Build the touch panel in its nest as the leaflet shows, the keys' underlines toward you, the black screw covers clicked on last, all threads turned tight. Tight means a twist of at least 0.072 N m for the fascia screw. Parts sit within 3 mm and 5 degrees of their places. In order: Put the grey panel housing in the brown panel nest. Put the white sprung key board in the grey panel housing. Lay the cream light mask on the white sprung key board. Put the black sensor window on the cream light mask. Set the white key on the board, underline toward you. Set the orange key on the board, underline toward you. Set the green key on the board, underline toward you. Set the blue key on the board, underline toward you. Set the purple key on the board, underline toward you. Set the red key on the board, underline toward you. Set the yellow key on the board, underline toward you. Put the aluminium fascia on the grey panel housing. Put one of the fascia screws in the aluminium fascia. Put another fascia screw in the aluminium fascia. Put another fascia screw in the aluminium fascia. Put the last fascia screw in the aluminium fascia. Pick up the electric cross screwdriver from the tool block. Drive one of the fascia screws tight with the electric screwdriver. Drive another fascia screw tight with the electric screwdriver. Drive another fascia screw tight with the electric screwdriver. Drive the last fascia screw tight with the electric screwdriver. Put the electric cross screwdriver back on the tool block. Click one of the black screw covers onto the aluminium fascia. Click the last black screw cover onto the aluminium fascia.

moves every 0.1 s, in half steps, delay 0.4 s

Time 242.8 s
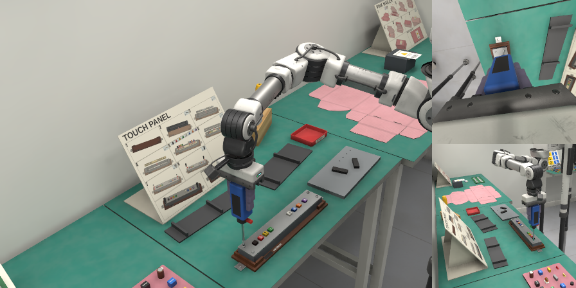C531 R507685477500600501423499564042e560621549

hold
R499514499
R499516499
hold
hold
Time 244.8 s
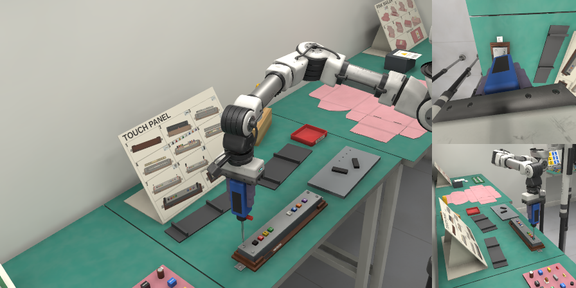C531 R507683477500600500415500553042e560620550

R512472601497498500500
R514480624
R515486631500496500500
R514492632501494499500
R514494632501494499500
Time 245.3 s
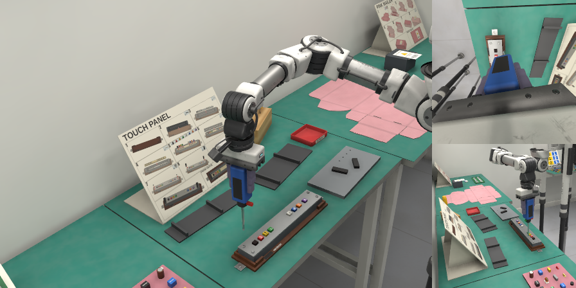C531 R508677492500600500415500553042e567617561

R515494634500494500500
R515494634
R514494632500496500500
R514494632500494500500
R515492634500494500500
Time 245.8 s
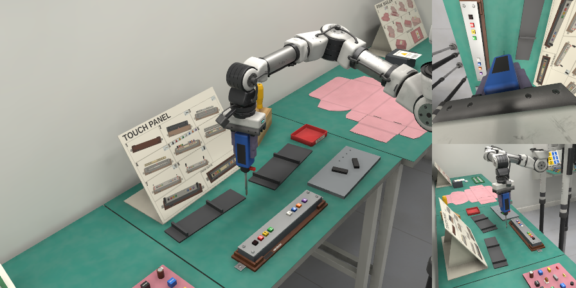C531 R513674528500600499413500549042e586618582

R515492634500494500500
R514494632500494500500
R514494632501494499500
R514494632503496500500
R515494634501496501500
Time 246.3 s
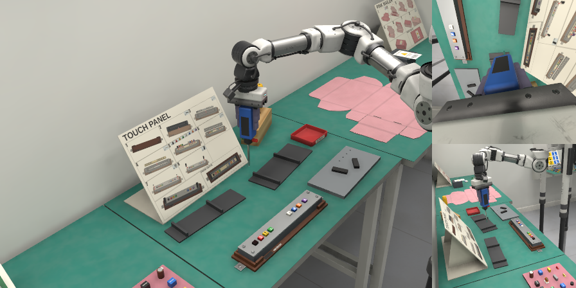C531 R517673561499600499411500545042e600620592

R515494634500494500500
R514494632500494500500
R514496629501496501500
R514498624
R511500605503498500500
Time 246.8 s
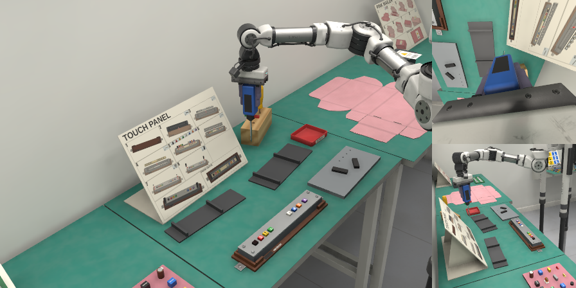C531 R521672601500600498408500539042e611623597

R506504582
R502506555
R503506535
R501506518500500500500
R500506508
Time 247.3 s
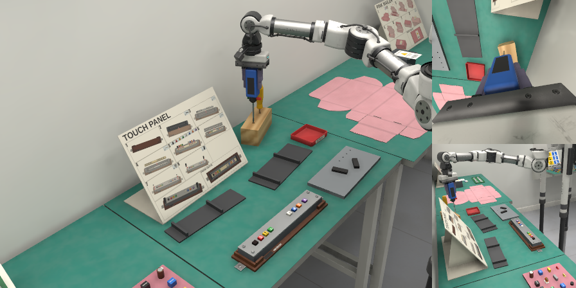C531 R525672632500600499407500537042e607625596

R499504501
hold
hold
hold
hold
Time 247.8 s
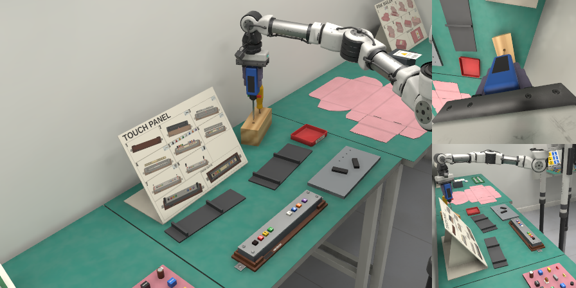C531 R526675637500600499407500537042e605627596

R500504500
R499510499
R499514499
R500512500
R500508500
R500506500
R501504499
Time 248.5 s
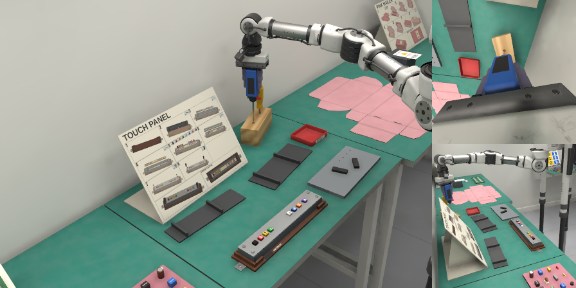C531 R525677637500600499407500537042e605628596

hold
R500498500
hold
R500500500
R500518500
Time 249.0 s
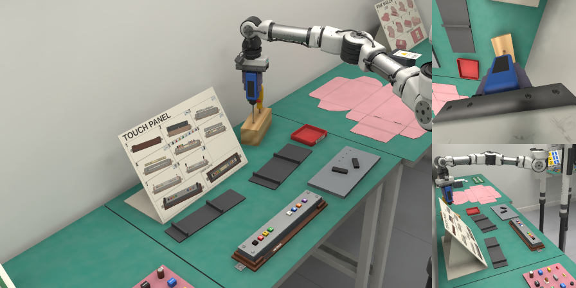C531 R525679637500600499407500537042e605629596

R500538500
R500556500
R500580500
R497592503
R499546501
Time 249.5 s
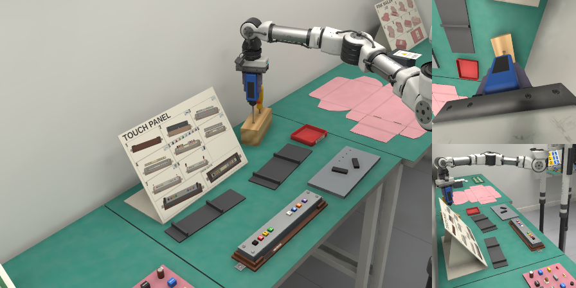C531 R525680637499600499407499537041e605630596

hold
R500496497503500503500
hold
R500500500
hold
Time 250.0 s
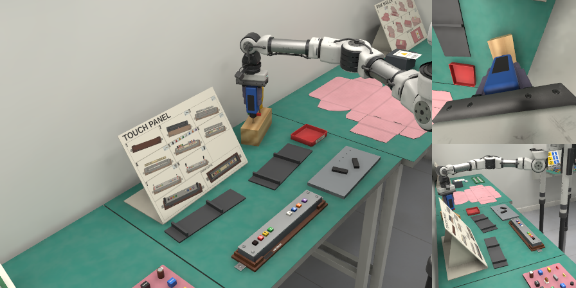C531 R525693637500600499407500537042e606636597

R500496500500500500519
hold
hold
hold
hold
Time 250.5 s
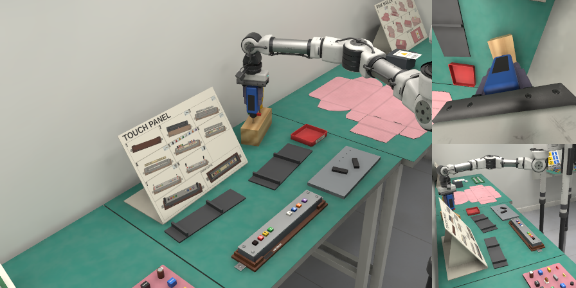C531 R525693637499600499407500537042e606636598

hold
R500498500
R500480500
R500456500
R500426500
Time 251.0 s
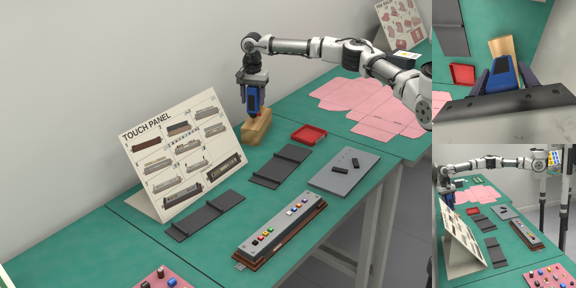C531 R525693637500600499407500537061e606636597

R501408499
R505414490
R511432479
R523468454
R534502428500502500500
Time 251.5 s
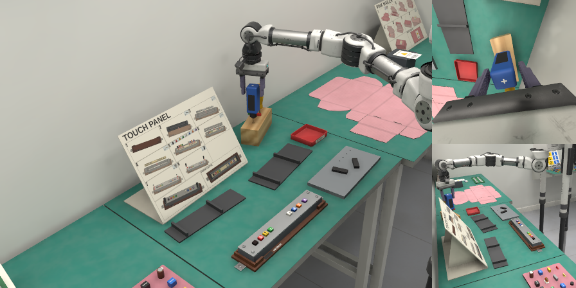C531 R525678637499600499407500537061e605629596

R545530411
R557550403499504499500
R567560405
R575562411497504500500
R585562418497504500500
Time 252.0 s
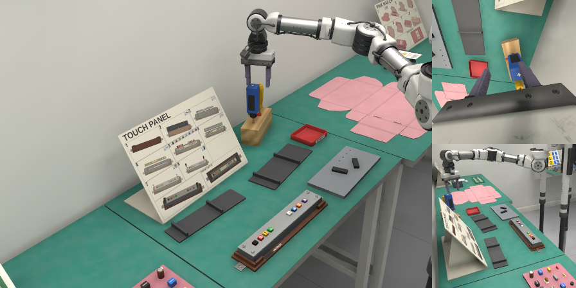C531 R531671625499600500407499538061e615623598

R589562422499504499500
R593562427499504499500
R593560430497504500500e586530496
R594560431499504501500
R596562432499504499500
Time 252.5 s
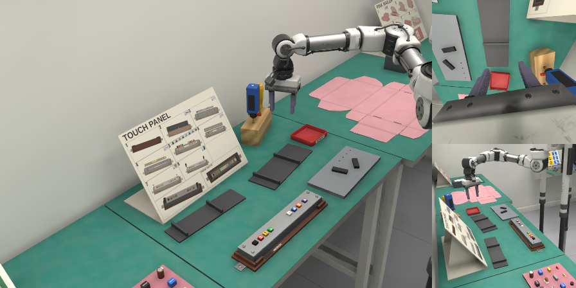C531 R553688599500600500409500541061e643628603

R594562434499504499500
R590560438
R578554446499502499500
R562546455
R541536470
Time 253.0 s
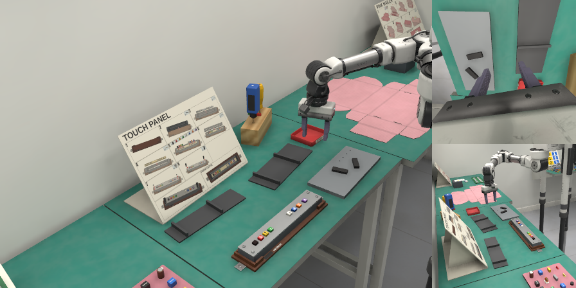C531 R579705580499600500410499545061e666635600

R525526482
R512514492
hold
hold
R496518501500502500500
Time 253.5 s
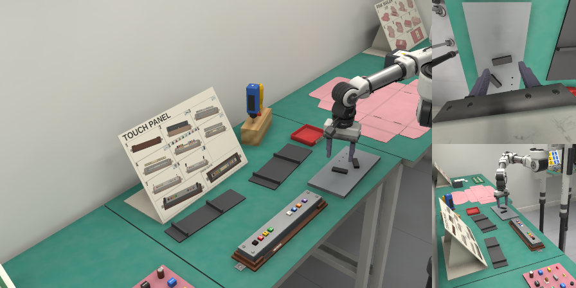C531 R593716570500600500411500545061e678639596

R496534501500504500500e496528504
R497540500
R500536500
R500526500
R500516500
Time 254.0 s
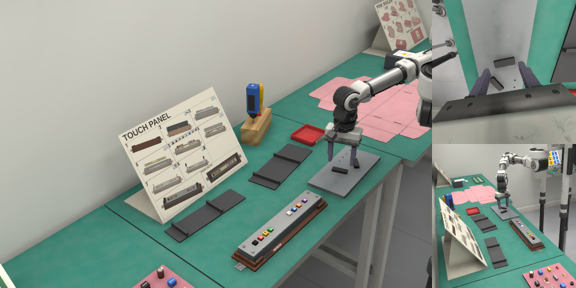C531 R593721569500600500412500547061e677642596

hold
R500502500
hold
hold
R500500500500500500460
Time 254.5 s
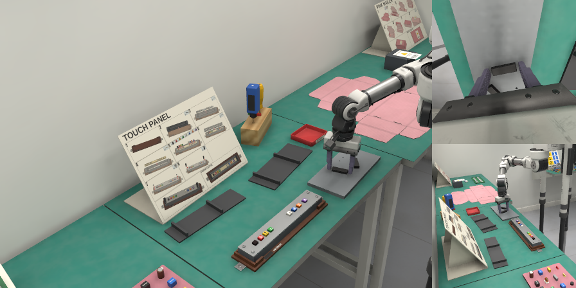C531 R593727569500600500412500547061e676646596

R500500500500500500460
R500500500500500500460
hold
R500500500500500500460
R500500500500500500490
R500488500500500500490
R500468500500500500490
R484454482
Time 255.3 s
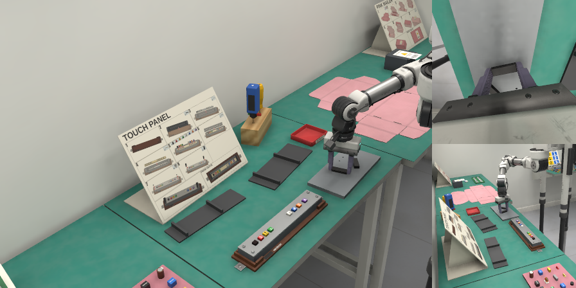C531 R593727569500600500412500547052e676646596

R456450450500502500500
R432458421500504500500
R418470407500508500500e359514536
R414482402500510500500e339522524
R413490401500510500500e334520510
